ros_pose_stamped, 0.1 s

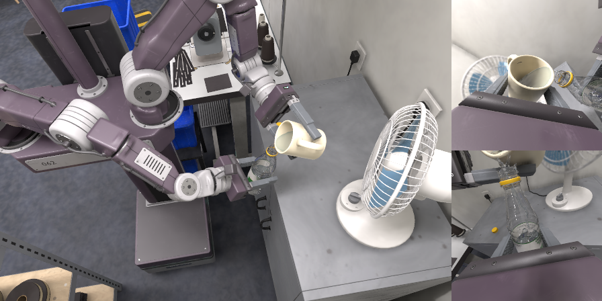R 227 460 121, -29 83 -48, 96 28 -9, 58. L 252 540 261, 91 35 -23, -4 -48 -88, 78. Camera 625 354 855, -55 0 -83, 14 99 -9
right_pose: {position: {x: 0.2272, y: 0.4597, z: 0.1205}, orientation: {x: -0.536, y: -0.673, z: -0.273, w: 0.431}}
right_gripper: {position: 0.0575}
left_pose: {position: {x: 0.2520, y: 0.5398, z: 0.2606}, orientation: {x: -0.729, y: 0.291, z: -0.455, w: 0.420}}
left_gripper: {position: 0.0778}

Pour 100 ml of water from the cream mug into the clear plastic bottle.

right_pose: {position: {x: 0.2273, y: 0.4591, z: 0.1213}, orientation: {x: -0.536, y: -0.673, z: -0.273, w: 0.431}}
right_gripper: {position: 0.0519}
left_pose: {position: {x: 0.2517, y: 0.5393, z: 0.2616}, orientation: {x: -0.725, y: 0.296, z: -0.453, w: 0.426}}
left_gripper: {position: 0.0676}
